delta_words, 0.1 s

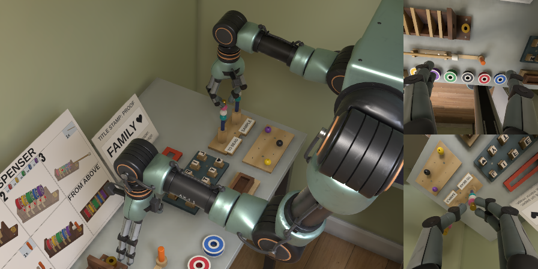R 85 1155 1274, 0 100 0, -95 0 -31, 14, tips 0 -16 145, 12 15 146, -12 15 146. L -112 1156 831, 0 100 0, 45 0 89, 126, tips 0 75 145, 12 -74 147, -12 -74 147. Base. Camera 2127, 1 71 70, 100 -2 0

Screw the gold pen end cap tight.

R left 1 away 2 ccw 28 open 1t500500500i500500500m500500500 L right 0 tipaway 0 B500500500
